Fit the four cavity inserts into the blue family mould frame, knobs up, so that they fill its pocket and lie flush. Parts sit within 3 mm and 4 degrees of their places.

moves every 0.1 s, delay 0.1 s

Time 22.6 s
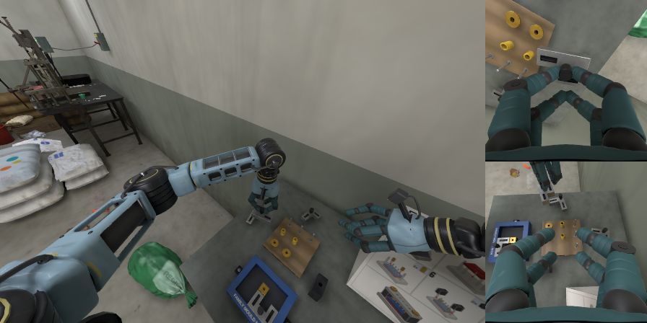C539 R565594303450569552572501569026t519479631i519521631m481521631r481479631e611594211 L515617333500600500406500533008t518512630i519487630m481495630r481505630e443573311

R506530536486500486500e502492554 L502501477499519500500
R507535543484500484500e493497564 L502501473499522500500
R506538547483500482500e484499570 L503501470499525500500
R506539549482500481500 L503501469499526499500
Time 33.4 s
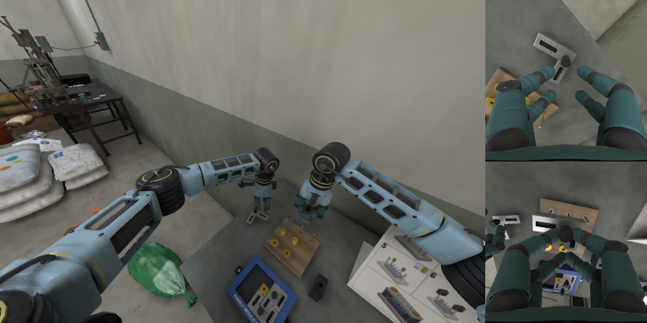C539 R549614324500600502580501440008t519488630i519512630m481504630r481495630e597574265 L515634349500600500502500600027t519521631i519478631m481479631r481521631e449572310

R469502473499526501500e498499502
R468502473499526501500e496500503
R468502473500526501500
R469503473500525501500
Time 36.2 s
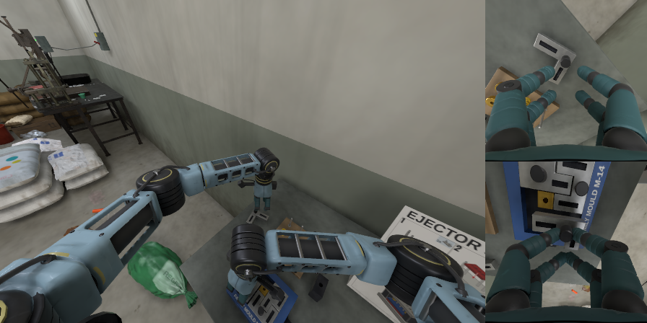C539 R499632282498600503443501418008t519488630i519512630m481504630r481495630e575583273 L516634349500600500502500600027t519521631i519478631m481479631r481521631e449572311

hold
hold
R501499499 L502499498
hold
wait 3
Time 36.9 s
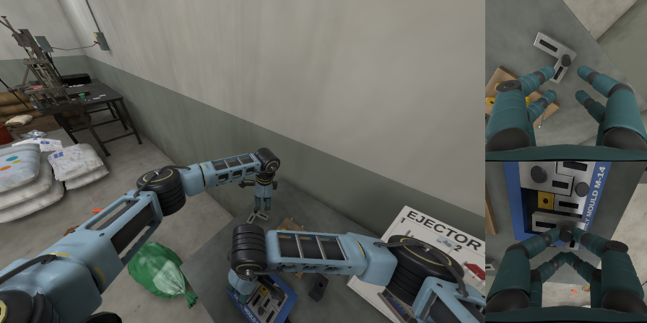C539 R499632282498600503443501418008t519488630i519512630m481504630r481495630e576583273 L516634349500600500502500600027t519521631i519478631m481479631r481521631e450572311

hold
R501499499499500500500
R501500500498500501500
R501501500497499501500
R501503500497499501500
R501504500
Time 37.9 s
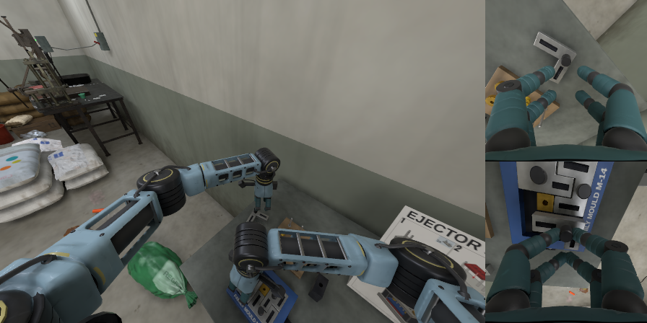C539 R500635283497600499443497418008t519488630i519512630m481504630r481495630e576584272 L516634349500600500502500600027t519521631i519478631m481479631r481521631e450572311

R500505499
R500505499t500528483i500457463
R500505499
R500506499
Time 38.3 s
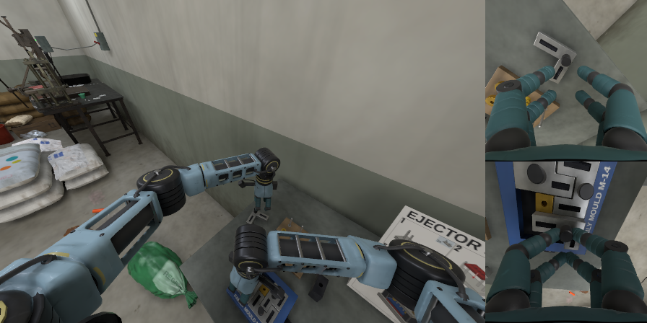C539 R500637283497600499443498418008t519488630i519512630m481504630r481495630e576585272 L516634349500600500502500600027t519521631i519478631m481479631r481521631e450572311

R499506498
R499506498
R499505498
R500505499
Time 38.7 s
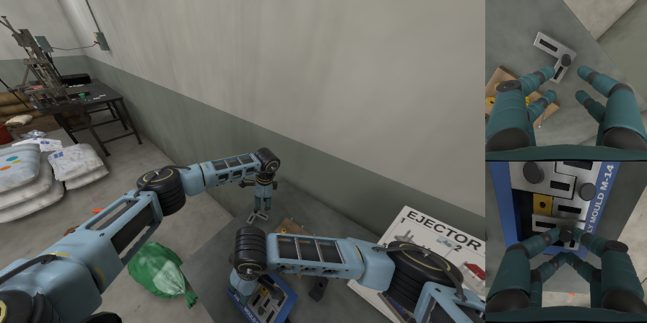C539 R500640283497600499443498418008t519488630i519512630m481504630r481495630e576586271 L516634349500600500502500600027t519521631i519478631m481479631r481521631e450572311

R500503499
R500502499
hold
hold
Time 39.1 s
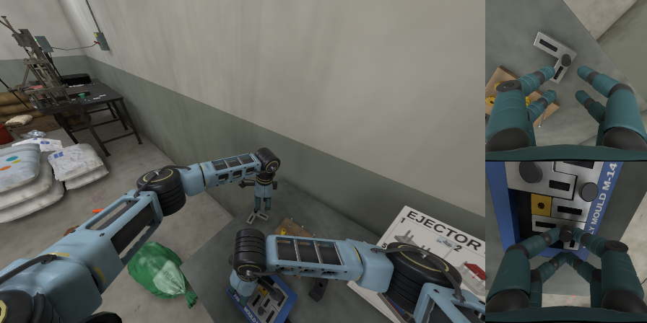C539 R500641283497600499443498418008t519488630i519512630m481504630r481495630e576586271 L516634349500600500502500600027t519521631i519478631m481479631r481521631e450572311

R500500499t500522488i500464474m500468475r500532475 L499503499
Rt500508497i500486494m500488494r500513494 L499507499
Rt500499500i500501500m500501500r500499500 L499513499
Rt500497500i500503500m500503500r500497500 L499518499500500499500t500495500i500505500m500504500r500496500
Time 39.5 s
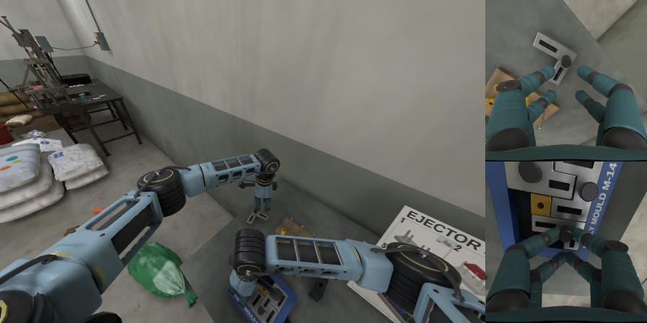C539 R500641283497600499443498418011t519486630i519513631m481506630r481494630e576586271 L516636349500600500502500600027t519521631i519478631m481479631r481521631e450573310

Rt500496500i500505500m500504500r500495500 L499521499
Rt500491500i500509500m500513500r500487500 L499520499t500495500i500505500m500504500
R500496499t500492501m500513501 L499516498500500500500t500495500i500505500m500504500r500496500
R501491499501500500500t500497501i500503501r500490501 L500511499t500495500i500505500m500504500r500496500
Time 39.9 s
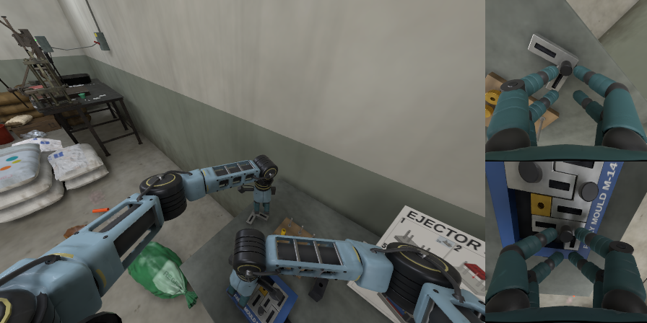C539 R500641283497600499443498418027t519478630i519521631m481516631r481484631e576586271 L516642349500600500502500600015t519515631i519484631m481483631r481517631e450576309

R506484502504500500500 Lt500495500i500505500m500504500
R513478505507500499500t500495500i500505500m500509500r500491500 Lt499500500i500500499m500504501r500496501
R525475512511500498500t500482500i500518500m500520500r500481500 L500501498i500500499m500504500r500496500
R537474518515501498500t500480500i500521500m500522500r500479500 Lt500501499m500505500r500496500
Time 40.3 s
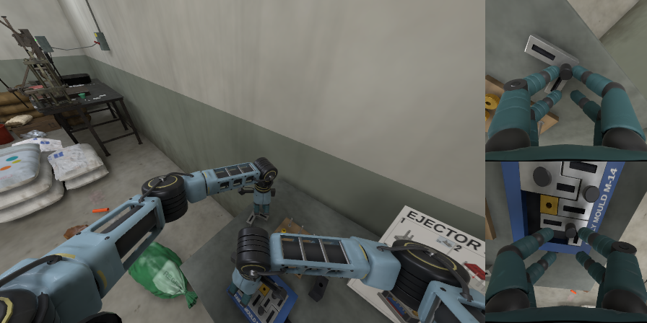C539 R503635285498600506444503418040t519471631i519527631m481527631r481473631e580583271 L516644349500600500502500600014t518515632i519485631m481488631r481512631e451576309

R548476524519501497500 Lm500506500r500495500
R555478527520500497500 Lr500495500
R559480529521500496500 Lm500505500r500495500
R560481530521500496500 Lm500501500r500499500
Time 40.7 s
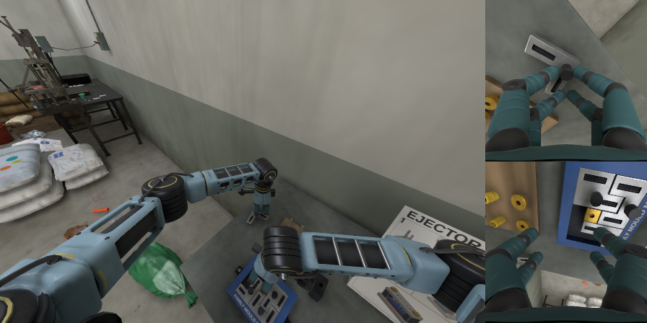C539 R520627294500596527444522421069t519457631i519543631m481543631r481458631e594576266 L516644349500600500502500600014t519515631i519485631m481493631r481508631e451576309

R560481531522501496500 Lt500487495i500519492m500518490r500483491
R560481531522501496500 Lt500476487i500535479m500534475r500467476
R560481531522501496500 Lt500469480i500543466m500541462r500459463
R560481530522501496500e536482454
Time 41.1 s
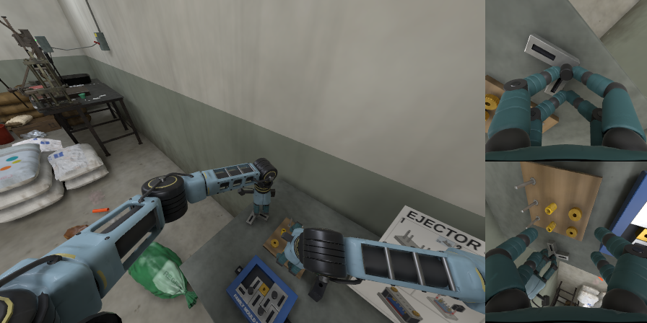C539 R539621305504587549444542429070t519457631i519543631m481543631r481457631e609571253 L516644349500600500502500600009t519512630i519487630m481496630r481505630e451576309

R560481530522501496500 L499494499
R559482530522501496500 L499488498t499471482
R555483528520500496500 L499476495500502500500
R549485524518500496500 L499466488499503500500
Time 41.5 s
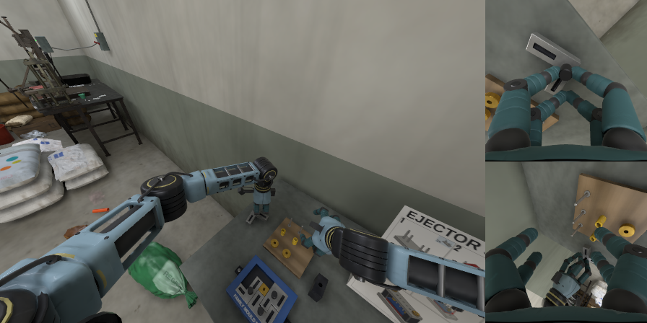C539 R558615315507573568446560441070t519457631i519543631m481543631r481457631e618566238 L516641348500600500502500600008t518512629i519487630m481496630r481505630e450575310

R537488518514500497500 L498463475499505500500
R525492512510501498500 L497465460498506500500
R513495507 L496472445498507500500
R505497503503500499500 L495478435498508500500
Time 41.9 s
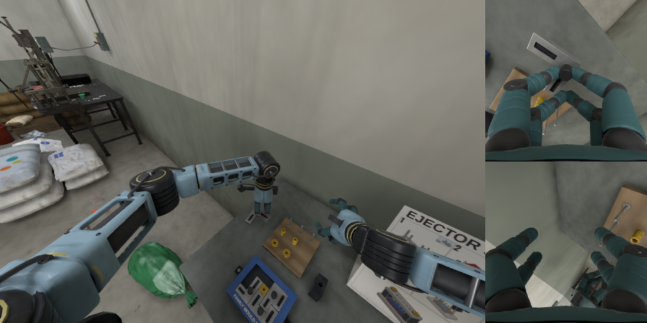C539 R569612321509564576447568450070t519457631i519543631m481543631r481457631e621565230 L515631338501600499508501600008t518512629i519487630m481496630r481505630e443572311

L495483430498508500500
L495486427497508500500
L496487426497508500500
L495489427497508500500
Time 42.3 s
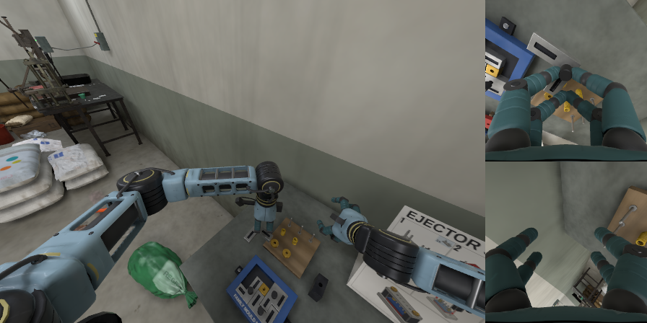C539 R569612321509563577448569450070t519457631i519543631m481543631r481457631e621565230 L514626315501600498517502599008t518512629i519487630m481496630r481505630e437573311

L496494433497508500500
L496502443497507500500
L497512459498505500500
L498520474t501472483i499543465
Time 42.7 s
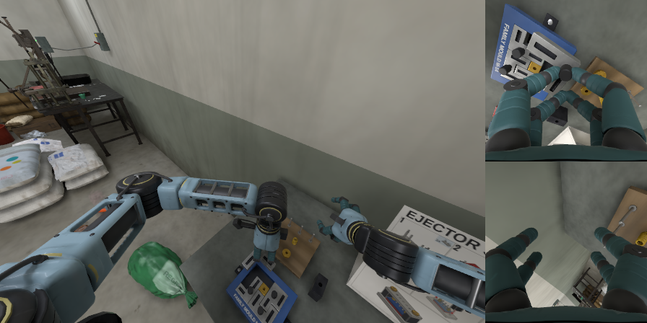C539 R569612321509563577448569450070t519457631i519543631m481543631r481457631e621565230 L513626297501600496525504597008t518512629i519487630m481496630r481505630e437576310

L498520486499502500500
L499516493
L499509497
hold
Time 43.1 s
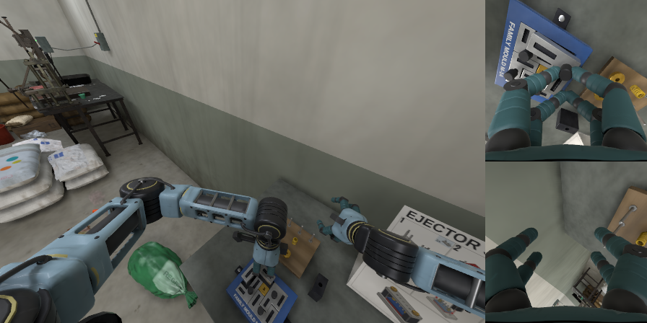C539 R569612321509563577448569450070t519457631i519543631m481543631r481457631e621565230 L513632293501600495526504596008t519512629i519487630m481496630r481505630e437578309

hold
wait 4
R498499499 L498498500
hold
hold
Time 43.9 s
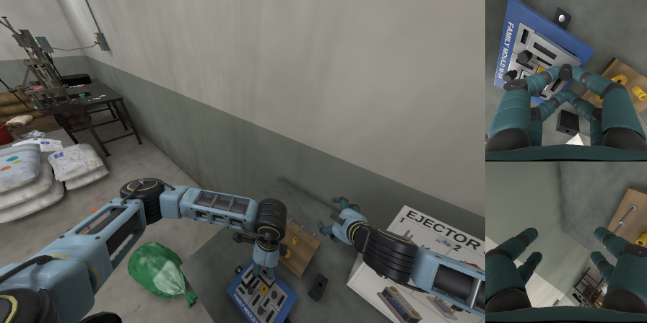C539 R569612321509563577448569450070t519457631i519543631m481543631r481457631e621565230 L513633294501600495526504596008t519512629i519487630m481496630r481505630e437579309

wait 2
L499499498499499500500
L499499498499498500500
L498500497499497500500
L498501497499496500500i499543464
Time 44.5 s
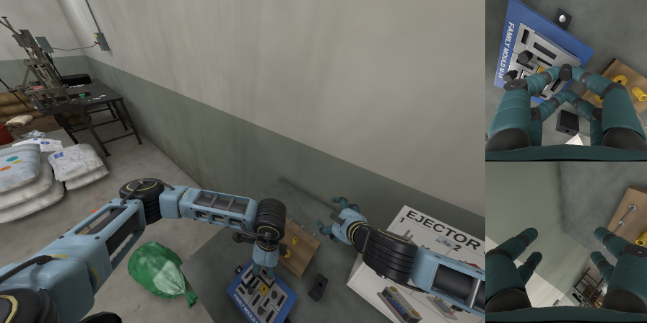C539 R569612321509563577448569450070t519457631i519543631m481543631r481457631e621565230 L513633293502600494525505597008t519512629i519487630m481496630r481505630e437579309

L498503497
L499504498499498500500
L499505499
L499505499
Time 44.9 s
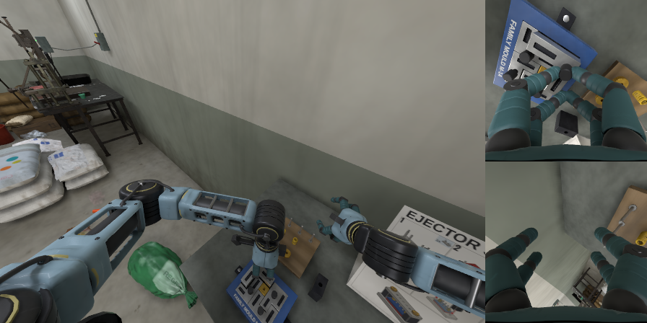C539 R569612321509563577448569450070t519457631i519543631m481543631r481457631e621565230 L513634293502600493522506597008t519512629i519487630m481496630r481505630e436580309

L499505499
L499505499
L499505499
L499505499
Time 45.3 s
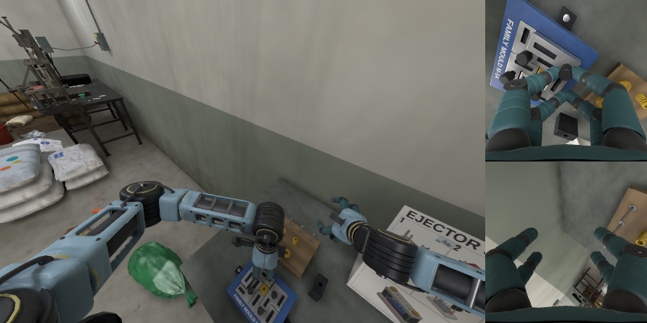C539 R569612321509563577448569450070t519457631i519543631m481543631r481457631e621565230 L513636293502600493522506597008t519512629i519487630m481496630r481505630e436581308

L499506499
L499506499
L499506499
L499505499
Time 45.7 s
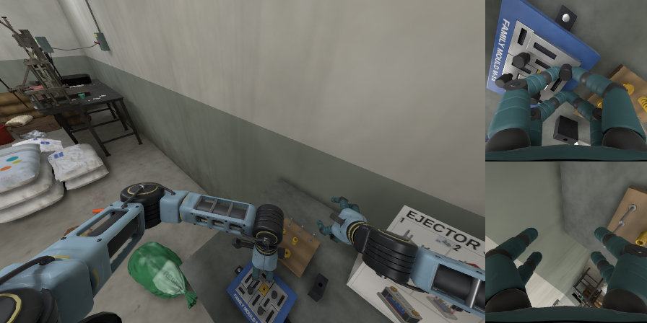C539 R569612321509563577448569450070t519457631i519543631m481543631r481457631e621565230 L513639293502600493522506597008t519512629i519487630m481496630r481505630e436582308

L499505499
L499504499
hold
hold
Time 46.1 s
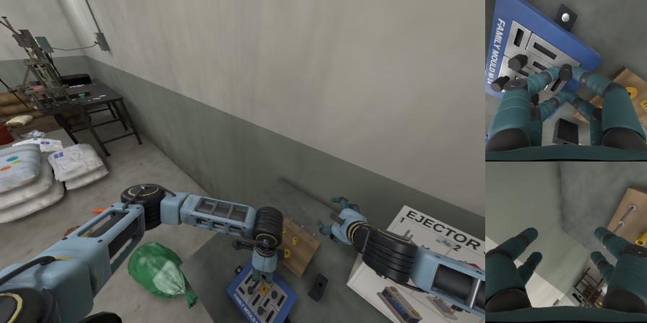C539 R569612321509563577448569450070t519457631i519543631m481543631r481457631e621565230 L513641293502600493522506597008t519512629i519487630m481496630r481505630e436582308

Lt500473484i499543463
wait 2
L499501500t500485493i499526485m500524485r500477485
Lt500499500i500499500m500499500r500499500
Lt500502500i500498500m500498500r500502500
Lt500504500i500497500m500496500r500504500
Lt500509501i500493500m500487500r500513500
Lt500510501i500492500m500487500r500513500
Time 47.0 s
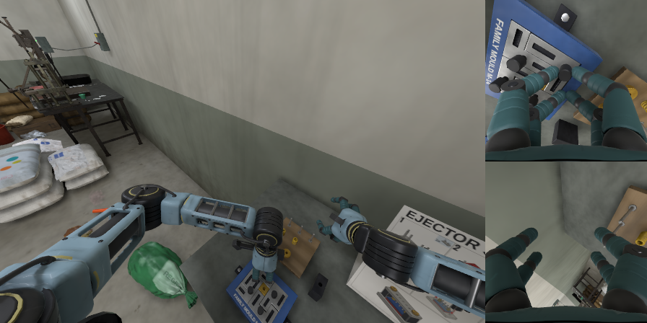C539 R569612321509563577448569450070t519457631i519543631m481543631r481457631e621565230 L513641293502600493522506597016t519515630i519483631m481492631r481509630e436582308

L499499499t500505501i500495500m500489500
Lt500500501i500499500m500494500
L499497499
L499494499t500499500
